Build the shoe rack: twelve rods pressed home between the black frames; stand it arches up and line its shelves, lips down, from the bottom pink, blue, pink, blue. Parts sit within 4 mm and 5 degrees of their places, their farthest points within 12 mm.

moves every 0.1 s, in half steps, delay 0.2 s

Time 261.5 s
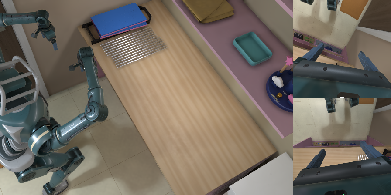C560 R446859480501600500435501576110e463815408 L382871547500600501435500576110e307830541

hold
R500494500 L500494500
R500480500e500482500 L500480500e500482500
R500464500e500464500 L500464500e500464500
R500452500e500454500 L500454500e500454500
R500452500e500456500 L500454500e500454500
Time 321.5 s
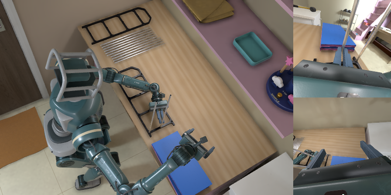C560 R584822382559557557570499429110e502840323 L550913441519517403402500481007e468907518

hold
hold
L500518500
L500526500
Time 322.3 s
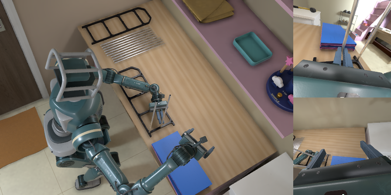C560 R584822382559557557570499429110e502840323 L550915441519515403402500481007e468908516

L500516500
L500506500
L500504500
L500502500
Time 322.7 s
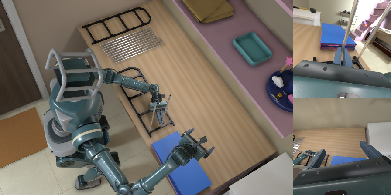C560 R584822382559557557570500429110e502840323 L550915441519515403402500481007e468908517

hold
hold
L500502500502500500510
L500502500502500500506
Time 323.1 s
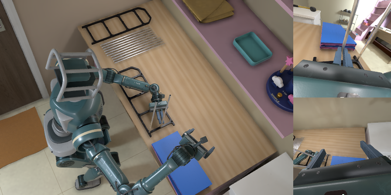C560 R584822382559557557570500429110e502840323 L550915441519516403402500481007e468908517

hold
hold
hold
L499500506
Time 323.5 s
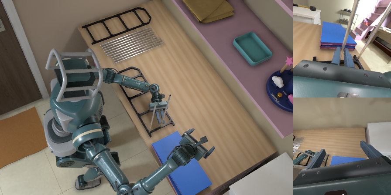C560 R584822382559557557570500429110e502840323 L549915441519517403402500481013e468908517

L498500516
L494500540
L488498565501498502500
L486492589507488514500
L486484606510478525500e454490575
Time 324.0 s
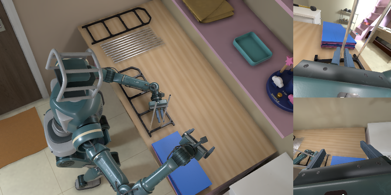C560 R584822382559557557570500429110e502840323 L549915446519518403402500480013e465908522

L484480620514470534500
L482480629517466539500
L482478636518462542500
L478480637518462542500
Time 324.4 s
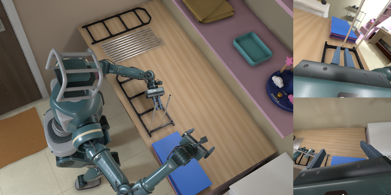C560 R584822382559557557570500429110e502840323 L545912470531531410409483463013e455903540

L470486635520460544500
L464494633521458547500
L456504627521458549500
L447510619521458549500
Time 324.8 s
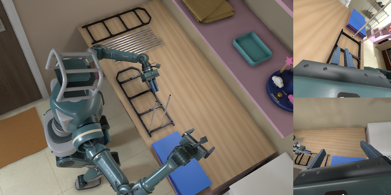C560 R584822382559557557570500429110e502840323 L541909495540552424428467439013e447893554

L440518607521458549500
L434524599521456549500
L428530591522456551500
L423536584522458551500
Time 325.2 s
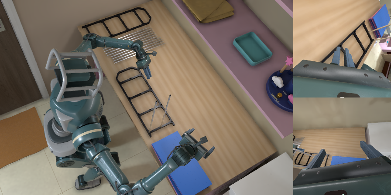C560 R584822382559557557570500429110e502840323 L529911523536579450469460414013e435879565

L420536579521458549500
L416538578521458549500
L419536575521458547500
L425532570522460545500
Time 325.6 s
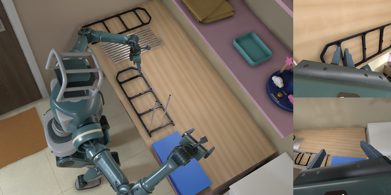C560 R584822382559557557570500429110e502840323 L512918541517595473511471405013e428873568

L433526560519466540500
L447520548515474533500
L465514532509482521500
L479508519505490512500
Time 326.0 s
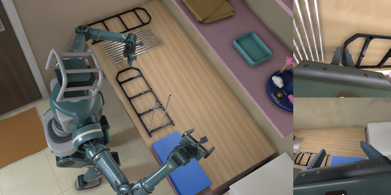C560 R584822382559557557570500429110e502840323 L497925555492599489542493410013e426871569

L490504508502496507500
hold
L500500500500500500500
L500500500
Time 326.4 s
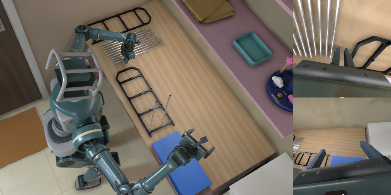C560 R584822382559557557570500429110e502840323 L493926558484598492549500413013e427871569

hold
hold
L496502507
L492504516
L484506529
